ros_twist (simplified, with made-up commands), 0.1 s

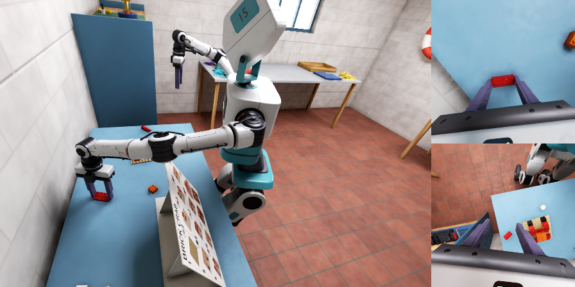R 418 -340 1076, 0 0 -100, 0 100 0, 74. L 625 297 780, 0 0 -100, -100 5 0, 63. Base. Camera 201 873 1533, -4 -81 -58, -99 -4 12

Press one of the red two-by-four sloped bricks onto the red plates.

right_twist: {linear: {x: 0.000, y: 0.000, z: 0.000}, angular: {x: 0.00, y: 0.00, z: 0.00}}
right_gripper: {position: 0.074}
left_twist: {linear: {x: 0.002, y: 0.003, z: -0.002}, angular: {x: 0.00, y: 0.00, z: 0.00}}
left_gripper: {position: 0.023}
cmd_vel: {linear: {x: 0.000, y: 0.000}, angular: {z: 0.00}}
